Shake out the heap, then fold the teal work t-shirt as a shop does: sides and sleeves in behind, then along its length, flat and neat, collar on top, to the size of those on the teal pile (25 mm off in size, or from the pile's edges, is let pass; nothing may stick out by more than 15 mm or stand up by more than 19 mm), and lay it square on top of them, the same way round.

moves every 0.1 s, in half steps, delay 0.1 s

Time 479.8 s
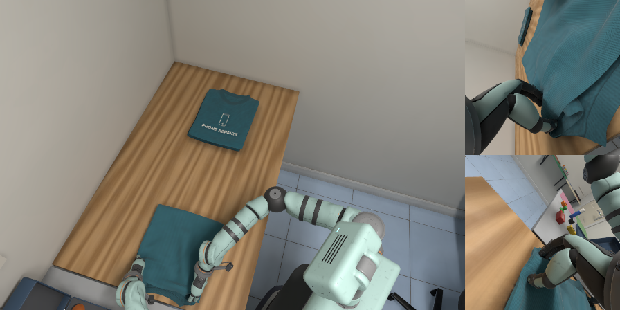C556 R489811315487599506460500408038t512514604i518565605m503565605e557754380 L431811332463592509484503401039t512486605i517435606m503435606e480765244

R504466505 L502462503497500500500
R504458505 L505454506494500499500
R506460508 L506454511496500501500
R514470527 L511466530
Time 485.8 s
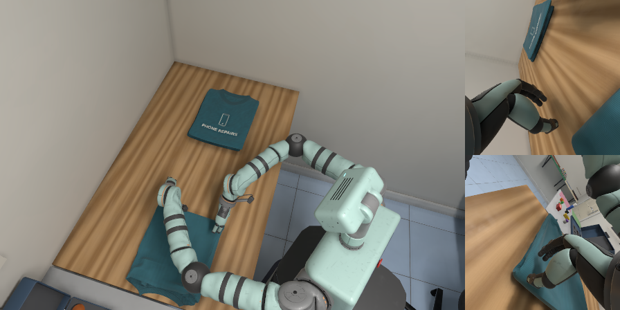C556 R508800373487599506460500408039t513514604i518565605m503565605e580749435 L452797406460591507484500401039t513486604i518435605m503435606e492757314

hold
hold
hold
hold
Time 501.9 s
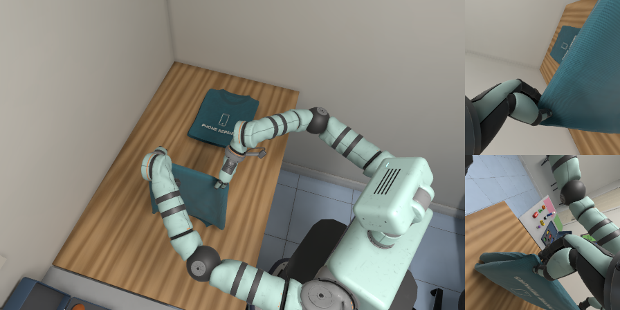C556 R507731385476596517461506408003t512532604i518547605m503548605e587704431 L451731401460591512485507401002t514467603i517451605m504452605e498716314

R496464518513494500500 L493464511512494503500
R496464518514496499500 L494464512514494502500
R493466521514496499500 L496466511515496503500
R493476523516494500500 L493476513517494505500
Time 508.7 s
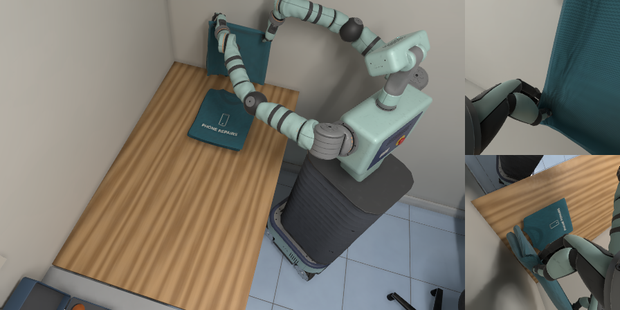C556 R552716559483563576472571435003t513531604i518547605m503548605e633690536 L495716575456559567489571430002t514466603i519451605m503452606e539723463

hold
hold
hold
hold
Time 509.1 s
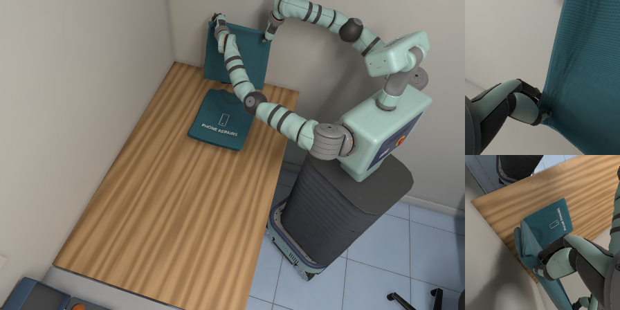C556 R552717560483563576472570435003t513531604i518547605m503548605e633690536 L496717575456559567488571430002t514466603i519451605m503452606e539723463

hold
hold
hold
hold
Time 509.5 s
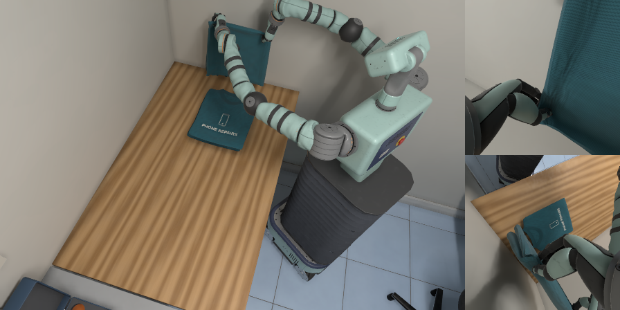C556 R552717560483563576472571435003t513531604i518547605m503548605e633690536 L495716575456559567489571430002t514466603i519451605m503452606e539723463

hold
hold
hold
hold
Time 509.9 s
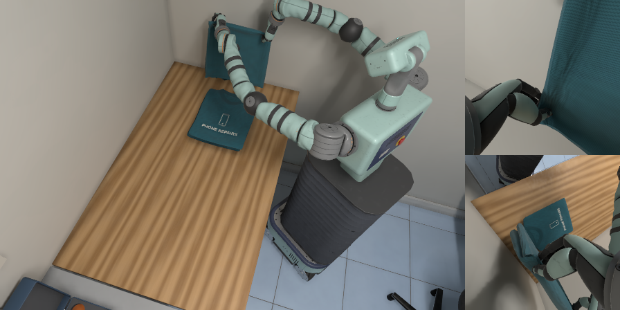C556 R552717560483563576472571435003t513531604i518547605m503548605e633690536 L495716575456559567489571430002t514466603i519451605m503452606e539723463

hold
hold
hold
hold
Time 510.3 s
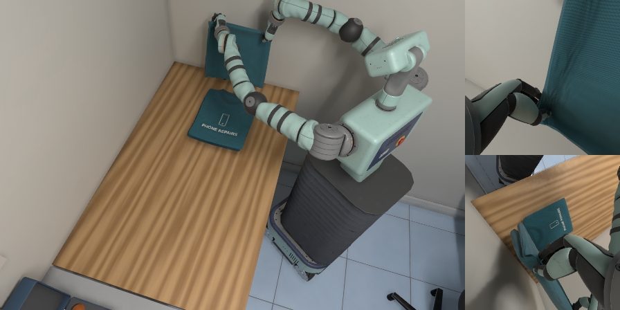C556 R552717560483563576472571435003t513531604i518547605m503548605e633690536 L495716575456559567489571430002t514466603i519451605m503452606e539723463

hold
hold
hold
hold
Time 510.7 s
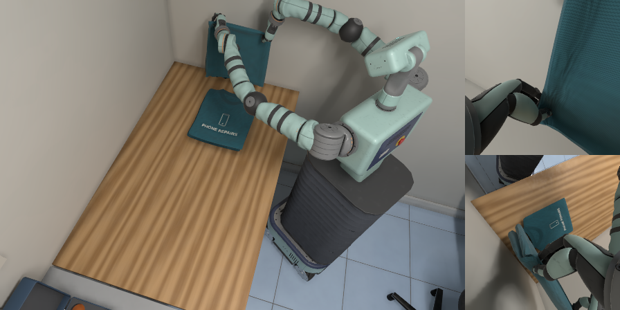C556 R552717560483563576472571435003t513531604i518547605m503548605e633690536 L495716575456559567489571430002t514466603i519451605m503452606e539723463

hold
hold
hold
hold
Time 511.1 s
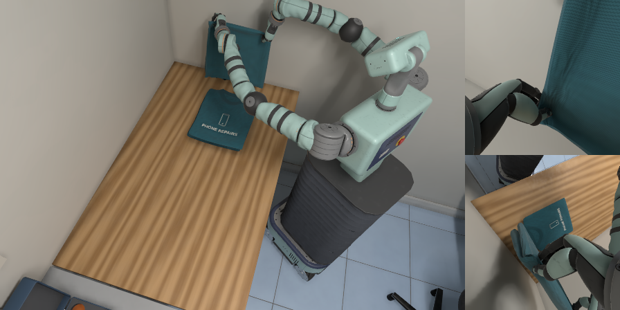C556 R552717560483563576472571435003t513531604i518547605m503548605e633690536 L495716575456559567489571430002t514466603i519451605m503452606e539723463

hold
hold
hold
hold
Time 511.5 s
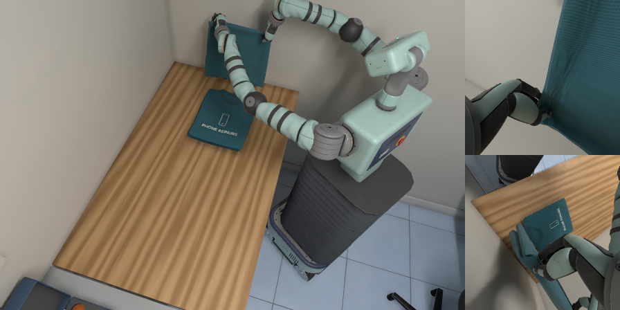C556 R552717560483563576472571435003t513531604i518547605m503548605e633690536 L495716575456559567489571430002t514466603i519451605m503452606e539723463

hold
hold
hold
hold
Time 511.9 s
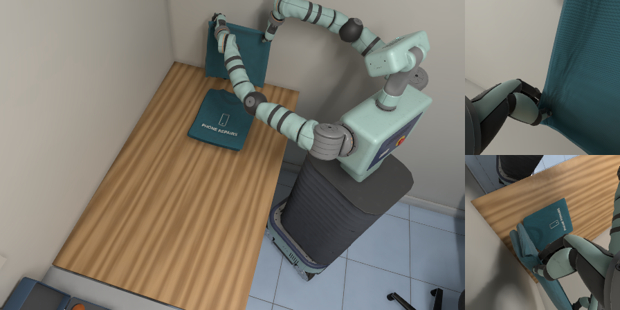C556 R552717560483563576472571435003t513531604i518547605m503548605e633690536 L495716575456559567489571430002t514466603i519451605m503452606e539723463

hold
R506508499 L509506502
R506518499 L509516507
R504520501 L511520509
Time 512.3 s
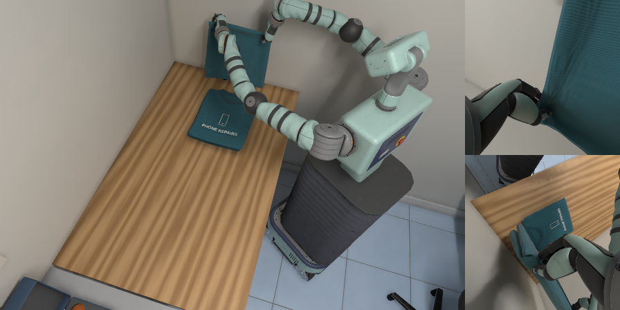C556 R552719560483563576472571435003t513531604i518547605m503548605e633692537 L496719576456559567488571430002t514466603i519451605m503452606e540723464

R506520502 L511520509
R506520499 L513520510
R506518499 L512520507
R505518497 L509520502
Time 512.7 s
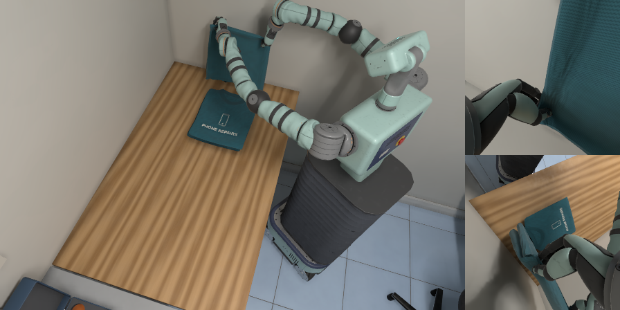C556 R552724560483563576472571435003t513531604i518547605m503548605e634694538 L497724579456559567488571430002t514466603i519451605m503452606e542723466

R503520492 L508520496
R502520491 L506520492
R500518490 L505522491
R502518491500502500500 L506522492
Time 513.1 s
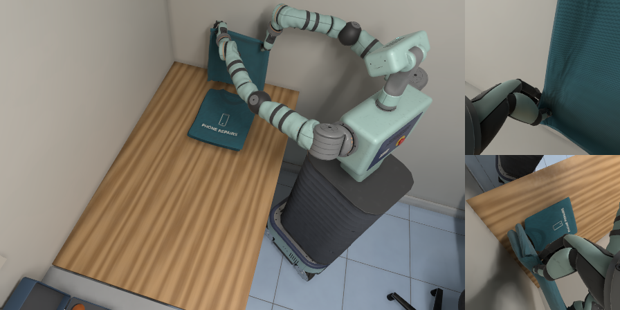C556 R552729559483563576472571435003t513531604i518547605m503548605e634697539 L497730579456559567489571430002t514466603i519451605m503452606e543726467

R503518490 L506520492
R501518486 L504518485
R500516484 L502516478
R499516482 L501516476
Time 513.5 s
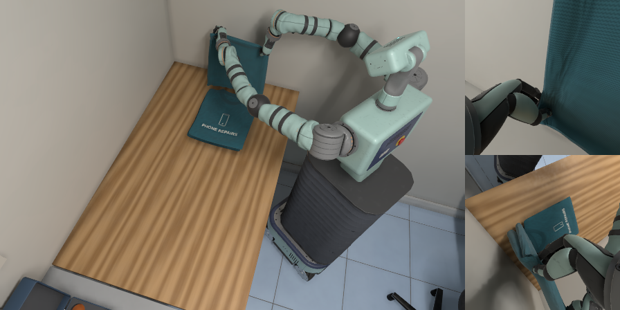C556 R551733557484563576472571435003t513531604i518547605m503548605e634699540 L497735578456559567489571430002t514466603i519451605m503452606e543728466

R500516480 L501516476
R500512480 L500510474500502500500
R499508479 L499504472498502499500
R497506478499500502500 L501504470
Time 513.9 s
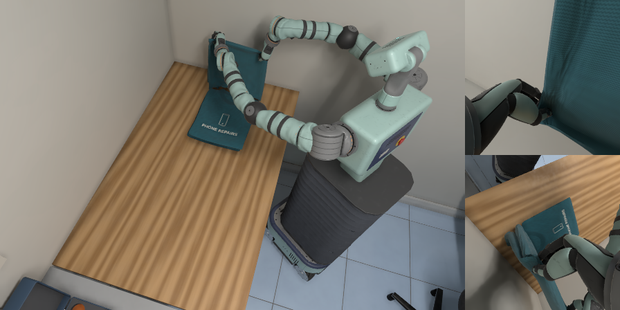C556 R550738553484563576472571435003t513531604i518547605m503548605e633701539 L495739572457560567488570430002t514466603i519451605m503452606e539735459

R497506478 L499504469
R499508479 L499504472498500499500
R499508479497498500500 L499504472
R497506478 L499504472499502502500
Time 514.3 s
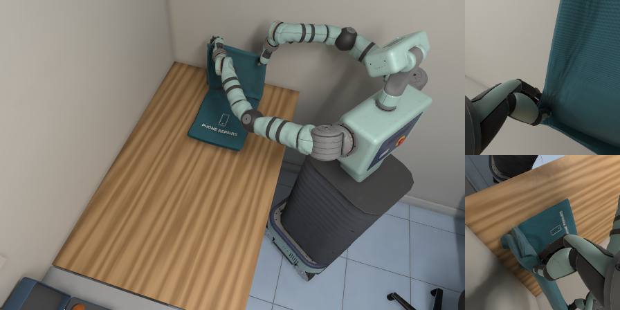C556 R549740548483564575471570434003t513531604i518547605m503548605e632703538 L493741566457561566489570429002t514466603i519451605m503452606e537739454

R497506475 L498504473500502500500
R497508475500502500500 L497504472498502499500
R497508475 L498504470
R497506475 L498506470
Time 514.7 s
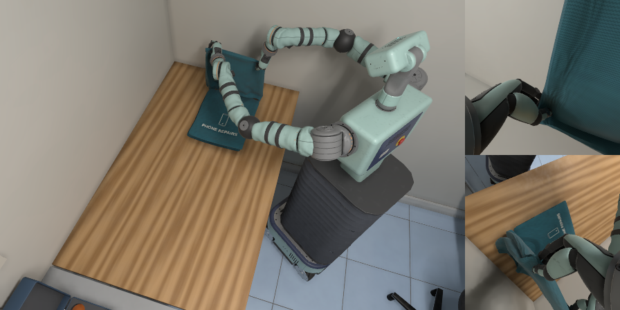C556 R548742543484565575471569434003t513531604i518547605m503548605e631703537 L492742561458562567488569429002t514466603i519451605m503452606e535741449

R497506475497500500500 L498504473
R497508478 L498504473498500499500
R497508478 L498504473
L501502483
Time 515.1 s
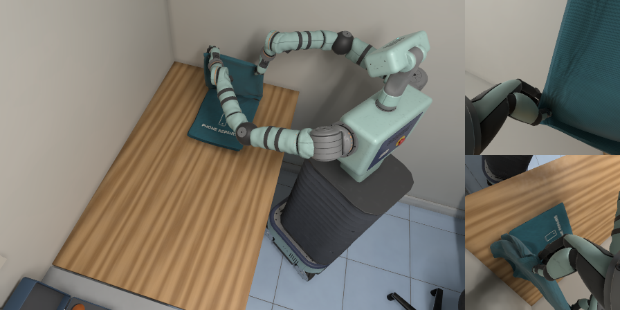C556 R546745538484565574471568433003t513531604i518547605m503548605e628705534 L490745555458563566488568428002t514466603i519451605m503452606e532744442

R504498495
hold
hold
hold
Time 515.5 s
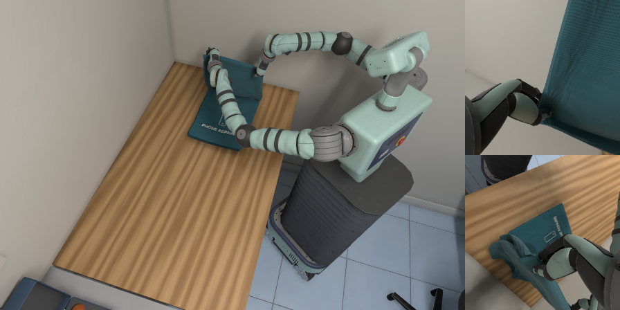C556 R546745537484566574471568433003t513531604i518547605m503548605e628705534 L490745554459563566488568428002t514466603i519451605m503452606e532744442

R504496498
L504494498
hold
hold
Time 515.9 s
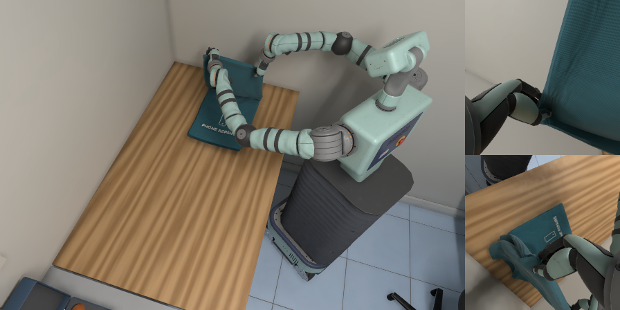C556 R546745537484566574471568433003t513531604i518547605m503548605e628705534 L490745554459563566488568428002t514466603i519451605m503452606e532744442

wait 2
R504496498500502500500
hold
R503496500500500500500
R502498494 L502496494
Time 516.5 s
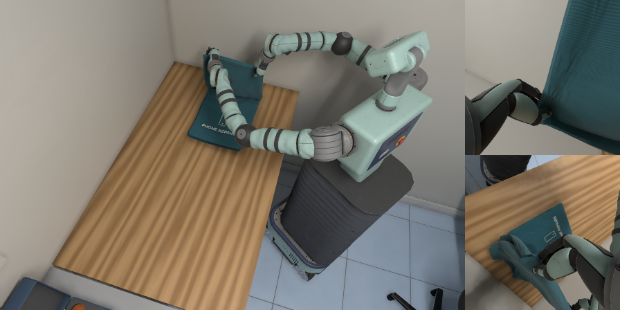C556 R546745537484566574471568433003t513531604i518547605m503548605e628705534 L490745554459563566488568428002t514466603i519451605m503452606e532744442

R500502484 L500500484500502500500
R499504476499500502500 L498504473498502499500
R497504472 L496504469
R497504472 L497502472
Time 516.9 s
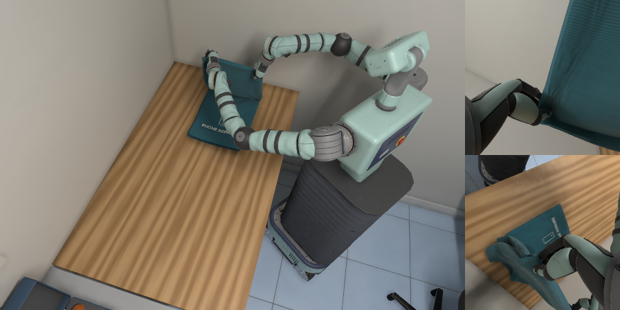C556 R544746532484566573471568433003t513531604i518547605m503548605e626705532 L488746549460563566488568428002t514466603i519451605m503452606e530745437

R497504475 L497504472497500500500
R497506475 L498502473
R497506475499500502500 L498504473
R497506475 L498506473500502500500
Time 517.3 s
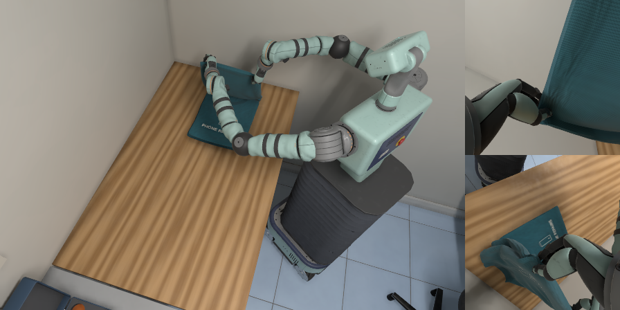C556 R543748527484566573470567432003t513531604i518547605m503548605e624706529 L487748543459564565488567427002t514466603i519451605m503452606e529746431

R497508475497500500500 L497508475498502499500
R497510475 L495510473
R495512473497500500500 L498510473497502500500
R495512473 L498510473
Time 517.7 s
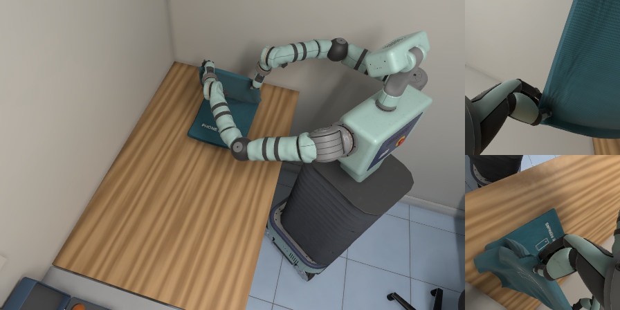C556 R541752521484568572470566431003t513531604i518547605m503548605e622708526 L485751538461565565488566426002t514466603i519451605m503452606e528746426

R497512475497500500500 L497510475497500500500
R497512475 L497510475497500500500
R497512475497502500500 L497510475
R499508479 L499508479498500499500
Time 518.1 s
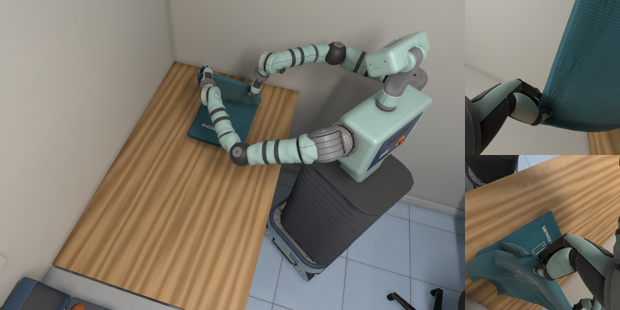C556 R539755516485569571470565430003t513531604i518547605m503548605e620709523 L483755532461566564487565425002t514466603i519451605m503452606e527747421

R503502490499500502500
L504496498
R504496501
hold
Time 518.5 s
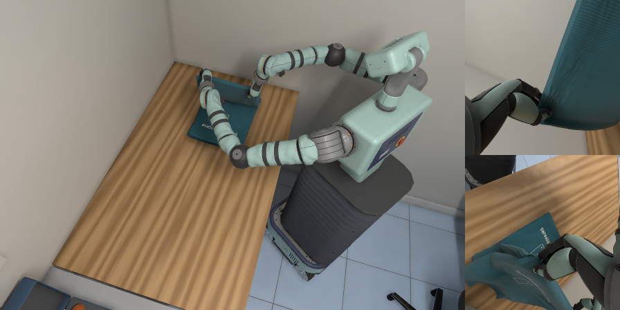C556 R539756514484570570469564430003t513531604i518547605m503548605e620710522 L483756531461567563488564425002t514466603i519451605m503452606e527747420

hold
hold
hold
hold
hold
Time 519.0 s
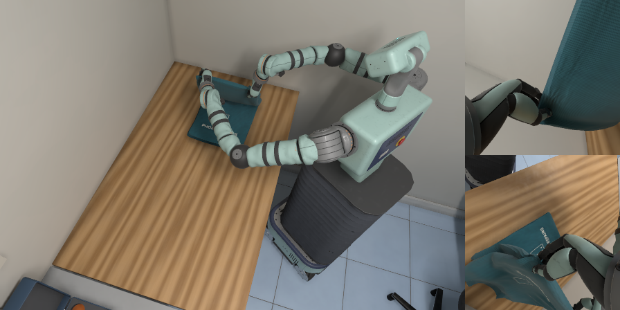C556 R539756514484570570470564430003t513531604i518547605m503548605e620710522 L483756531461567563488564424002t514466603i519451605m503452606e527747420

R501502488 L503500490499500502500
R499508479 L499506479
R497510475499500502500 L497508475
R496508476e491500483 L497510475
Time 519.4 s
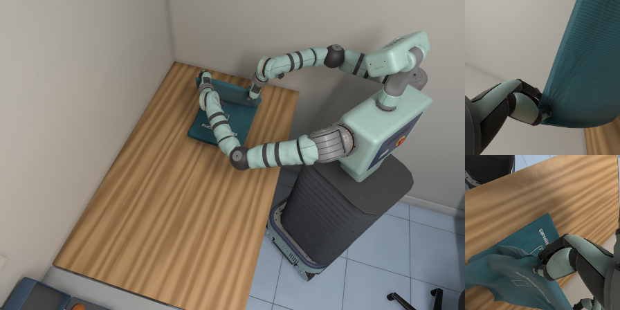C556 R538758511484570570469564429003t513531604i518547605m503548605e619711520 L482758527461567563488564424002t514466603i519451605m503452606e527748417

R496508476e490496480 L496510476497500500500
R497508478499500502500e490498480 L497508478
R497508478e490498480 L497506478
R499510476497500500500e487500477 L499508476
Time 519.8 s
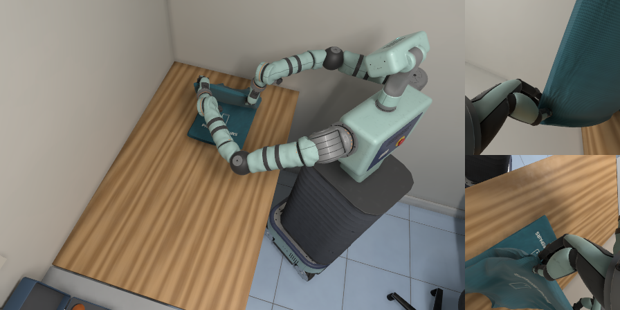C556 R536760506484570569469563429003t513531604i518547605m503548605e617710516 L480760522461568562487563423002t514466603i519451605m503452606e528749413

R497510475e489502476 L497508475497500500500
R496508476e490500474 L496508476
R497508478499500502500e492500478 L497508478
R499508479e493502479 L497508478
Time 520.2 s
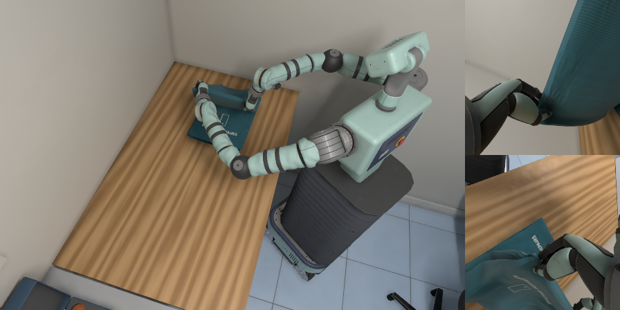C556 R535763501484571569469562428003t512531604i518547605m503548605e615709513 L479763518461569561487562423002t514466603i519451605m503452606e528750410

R501504486e498502486 L500502487499500502500
L502498497
hold
hold
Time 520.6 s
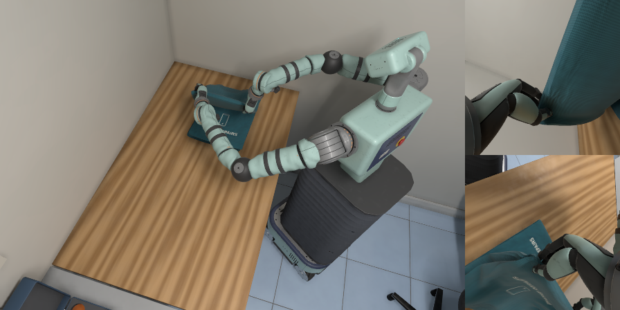C556 R534765499484571568469562428003t512531604i518547605m503548605e614709510 L478764515461569561487561422002t514466603i519451605m503452606e529751409

hold
hold
R504496501
R506496505 L506496505 B499501501
R508496509 L509496512 B498503502
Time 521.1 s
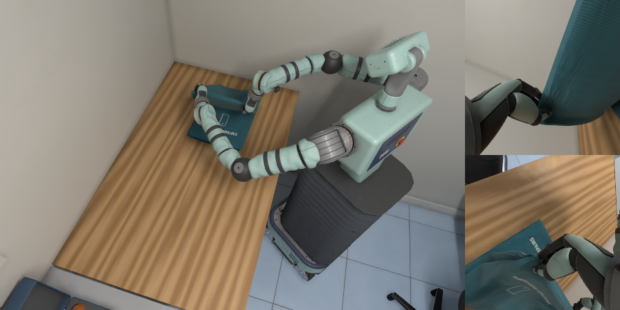C556 R534764499484571568469562428003t512531604i518547605m503548605e615709511 L478765516461569561487561422002t514466603i519451605m503452606e529751408

R510496510 L510494513500502500500 B497505502
R510496516 L512494517 B496506503
R512498520500502500500 L513494523 B496507504
R514496524 L516494528500502500500 B495508504
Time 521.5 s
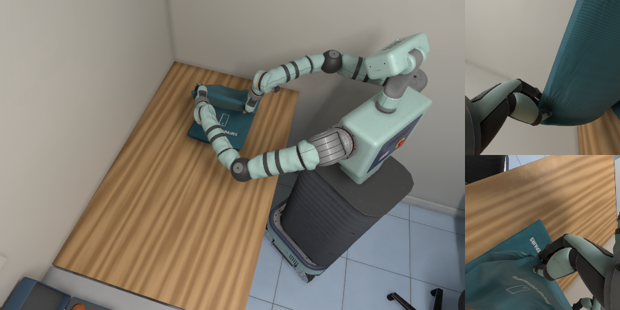C556 R534765499483571568469562428003t512531604i518547605m503548605e614709511 L478764515461569561487561422002t514466603i519451605m503452606e528751408

R515496530500502500500 L516496534 B494509505
R518496532500502500500 L519496536500502500500 B493510506
R520496532500504500500 L521494538 B493511506
R520496535 L519496539500502500500 B492512506
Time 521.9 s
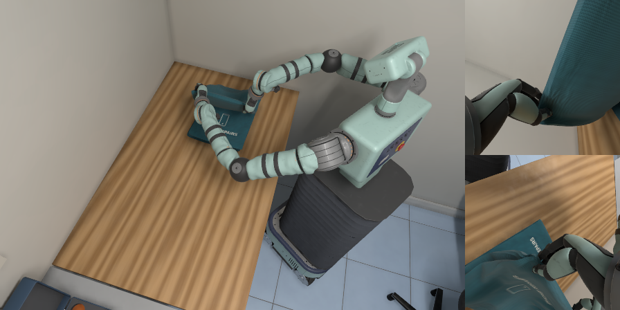C556 R534764499484572568469562428003t512531604i518547605m503548605e614709512 L478765516461569561487561422002t514466603i519451605m503452606e527751408

R518496538500502500500 L520494542502504501500 B492513506
R519496540500502500500 L522494545 B492513507
R520496541500504500500 L522496545500502500500 B491513507
R521498539 L523494546500502500500 B491514507
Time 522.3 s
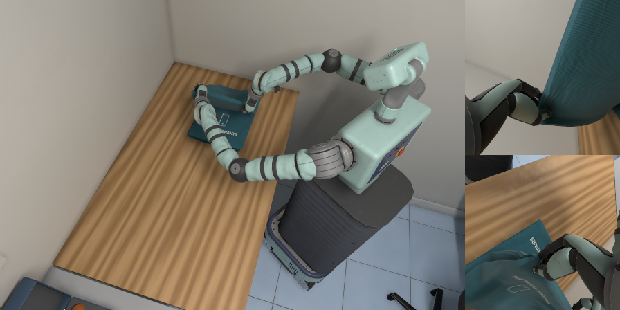C556 R534765500484572568469561428003t512531604i518547605m503548605e614709512 L478765516461569561487562422002t514466603i519451605m503452606e527751407

R521496540502502501500 L524494545500502500500 B492514507
R520494538502504501500 L521496543500502500500 B492513507
R519496539 L521494543500504500500 B491512507
R520498537500502500500e515496522 L522494541 B492512507
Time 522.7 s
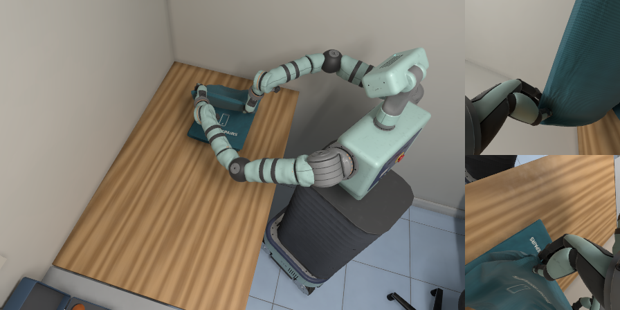C556 R534764499483571568468562428003t512531604i518547605m503548605e615709511 L478765516462569561487562422002t514466603i519451605m503452606e527750408

R520496534500502500500 L522494539499502501500 B493512506
R517496532500504500500 L519494536 B493511506
R514498529 L517496532500502500500 B493509505
R512496525 L518494528 B494508505
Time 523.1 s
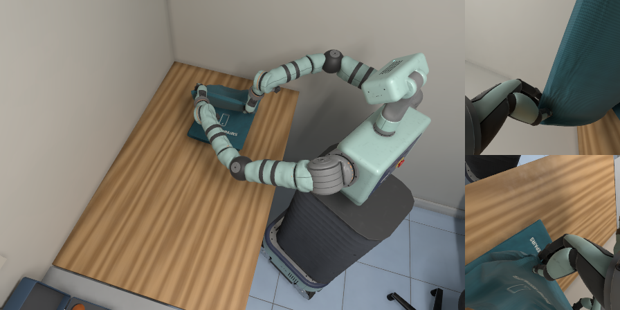C556 R534765499483571568468562428003t512531604i518547605m503548605e615708510 L478765516461569561487561422002t514466603i519451605m503452606e528748408

R515496522500502500500 L516492524 B496508504
R513496518 L513496521501502501500 B497506503
R507498515 L507496515 B497505502
R507498510 L509496511 B497504502
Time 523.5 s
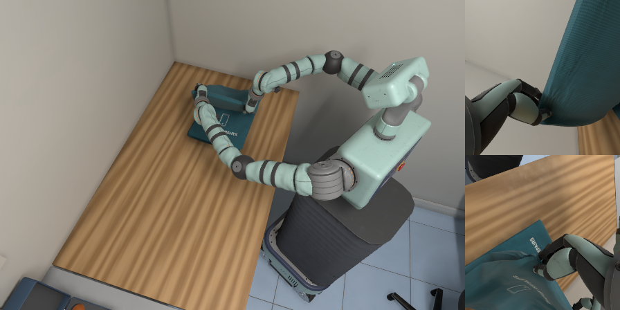C556 R534765499483571568469562428003t512531604i518547605m503548605e615708509 L478765516461569561487562423002t514466603i519451605m503452606e529747409

R506496503 L509494503
L507494498
hold
R504496501
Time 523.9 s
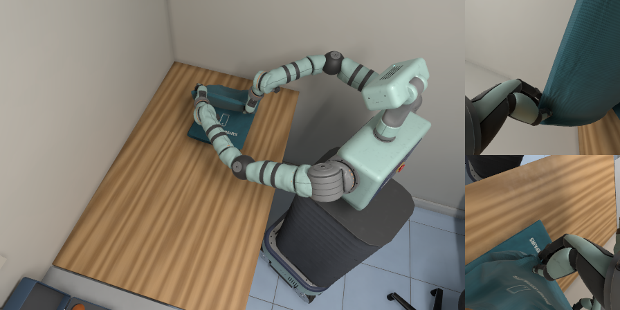C556 R534765499483571568469562428003t512531604i518547605m503548605e615708508 L478764516461569561487562422002t514466603i519451605m503452606e529747408

hold
hold
hold
hold
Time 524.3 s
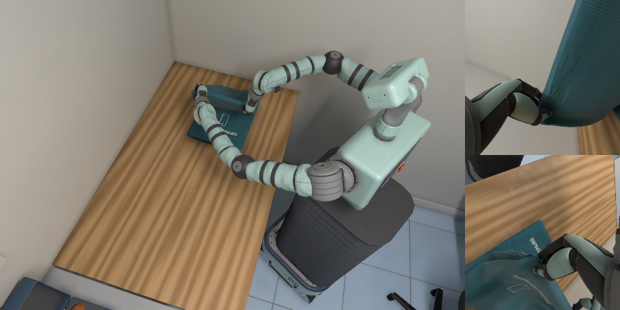C556 R534764499483571568469562428003t512531604i518547605m503548605e615708508 L478764516461569561487562422002t514466603i519451605m503452606e529747408

hold
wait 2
R500502489 L503500489
R497506477 L500504477
R497508475 L497504472
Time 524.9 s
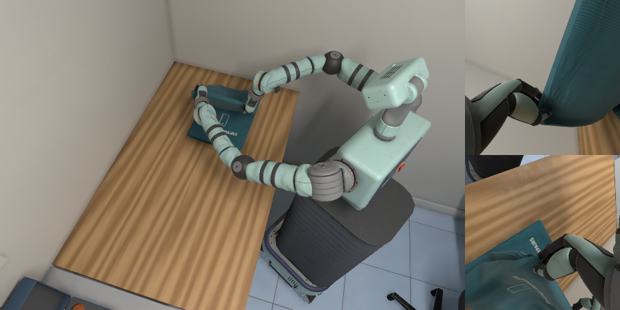C556 R534765498483571568469562428003t512531604i518547605m503548605e614709507 L478765514461569561487562422002t514466603i519451605m503452606e528748406

R497506475 L497504472
R495508473 L497506475
R495506479 L498506476
R498502487 L501502484
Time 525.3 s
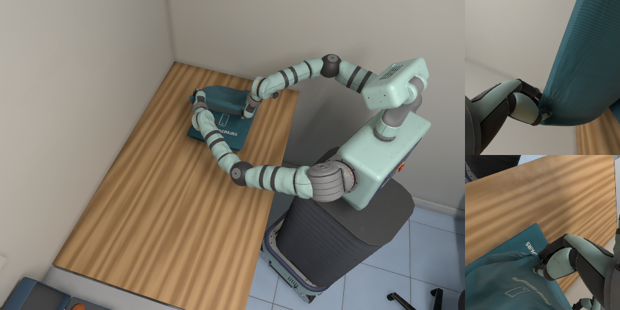C556 R532768492483571568469562428003t512531604i518547605m503548605e612710504 L476768509461569561487562422002t514466603i519451605m503452606e528751402

hold
hold
hold
hold
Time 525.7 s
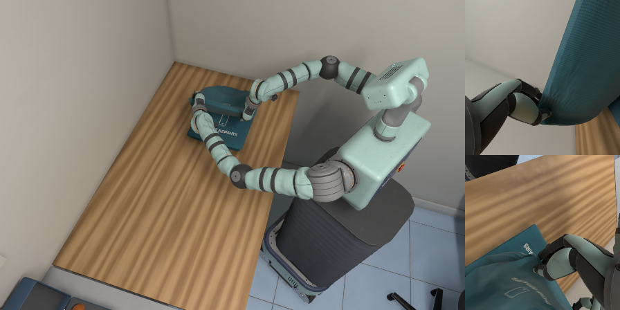C556 R532768491483571568469562428003t512531604i518547605m503548605e611710503 L476768508461569561487562422002t514466603i519451605m503452606e528751401

R504498499
R504508499e499524501 L504506499e504512510
R503524500e499552507 L503524500499500499500e506538511
R503540500e495568511 L503542500e503558511
